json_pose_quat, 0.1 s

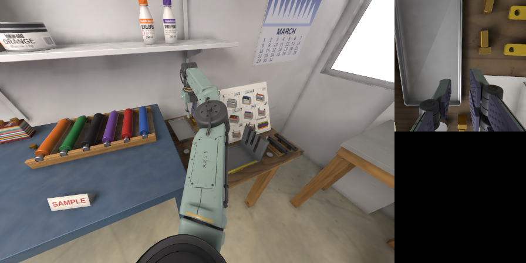R 896 -165 935, 0 0 -100, 19 -98 0, 21. Base. Head -15 39. Camera 238 -22 1355, 74 -21 -64, -27 -96 0
{"arm": {"position": [0.896, -0.165, 0.935], "rotation": [0.000, -0.996, -0.093, 0.002], "gripper": 0.021}, "base": [0.000, 0.000, 0.000], "head": [-0.270, 0.689]}

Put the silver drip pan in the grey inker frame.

{"arm": {"position": [0.896, -0.166, 0.903], "rotation": [-0.002, -0.996, -0.091, -0.002]}}
